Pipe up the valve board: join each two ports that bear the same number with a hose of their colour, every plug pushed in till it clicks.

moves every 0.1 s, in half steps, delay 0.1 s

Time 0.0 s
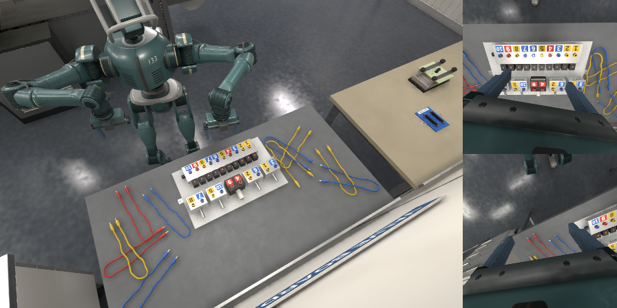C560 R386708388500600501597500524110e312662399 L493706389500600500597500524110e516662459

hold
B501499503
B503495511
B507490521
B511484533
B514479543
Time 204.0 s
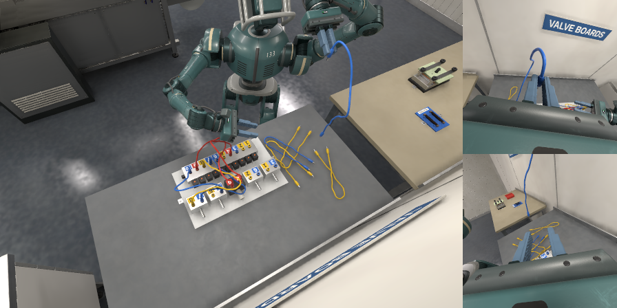C560 R526678373595531500499500400032e441691434 L577618404525542413404500472011e629628465

hold
hold
hold
hold
hold
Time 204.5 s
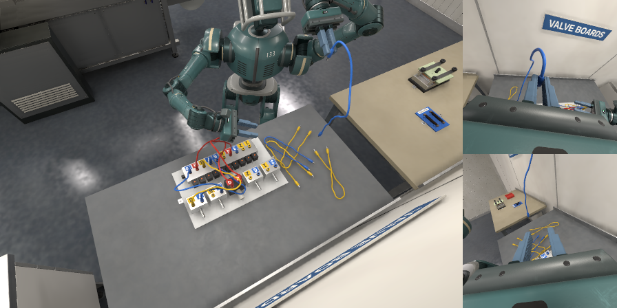C560 R526678373595531500499500400032e441691434 L577618404525542413404500472011e629628465

hold
hold
hold
hold
hold
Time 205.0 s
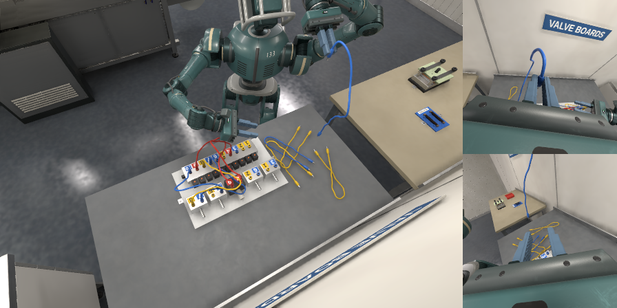C560 R526678373595531500499500400032e441691434 L577618404525542413404500472011e629628465

hold
hold
hold
hold
hold
hold
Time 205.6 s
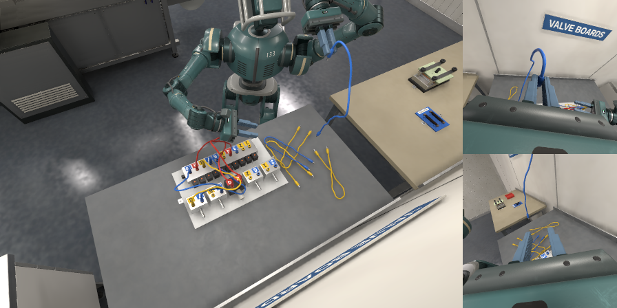C560 R526678373595531500499500400032e441691434 L577618404525542413404500472011e629628465

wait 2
R504500503
R521508509499502503500
R543516518499502507500
R572526529499504512500
R593530539501506515500
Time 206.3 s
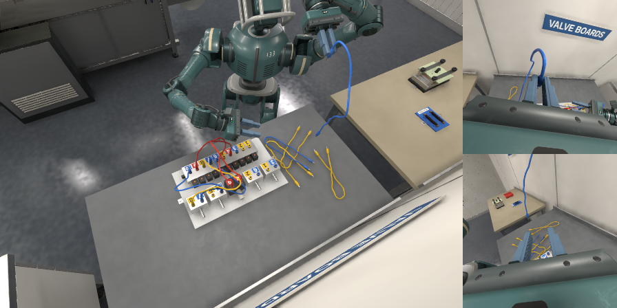C560 R530680375594533499499500400032e441691434 L577618404525542413404500472011e629628465

R602536543502508517500
R602536543500508518500
R602538543500508516500e540468486
R602536543501508515500 Le500496504
R600536539502508517500
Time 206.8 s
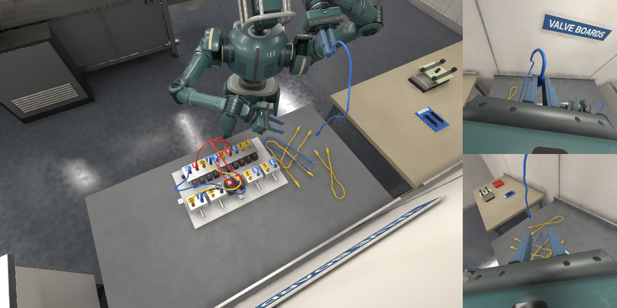C560 R556689386588546493493500400032e449687431 L577618404525542413404500472011e629628465

R601536537501506515500
R599546529500506513500
R592544519500504509500 L501500497
R575540510501502506500
R553532501
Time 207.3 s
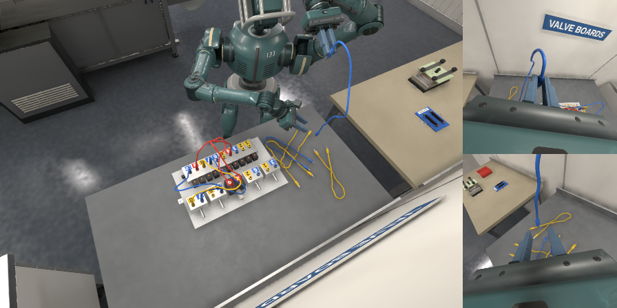C560 R584700395581557490487500401032e471679427 L577618404525542413404500472011e629627466

R528520497
R512510498
hold
hold
hold
